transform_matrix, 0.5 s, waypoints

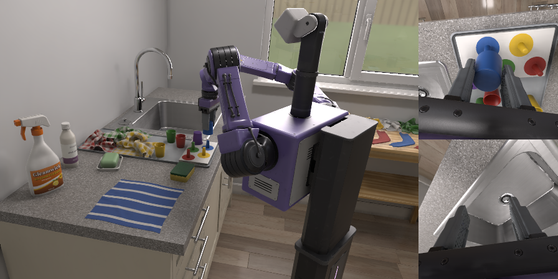R 627 -238 1072, 29 -4 -96, 15 99 0, 60. L 478 -37 1034, 1 -1 -100, -28 96 -1, 40. Base. Camera -428 911 1555, 63 -66 -41, -71 -70 4
right matrix: -0.945 0.154 0.290 0.627 0.149 0.988 -0.040 -0.238 -0.293 0.005 -0.956 1.072; gripper: 0.060
left matrix: -0.959 -0.283 0.012 0.478 -0.283 0.959 -0.008 -0.037 -0.009 -0.011 -1.000 1.034; gripper: 0.040
base: 0.000 0.000 0.000

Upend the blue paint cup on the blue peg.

right matrix: -0.945 0.154 0.290 0.627 0.149 0.988 -0.040 -0.237 -0.293 0.005 -0.956 1.072
left matrix: -0.956 -0.294 -0.003 0.478 -0.294 0.956 -0.002 -0.038 0.003 -0.002 -1.000 0.993; gripper: 0.037
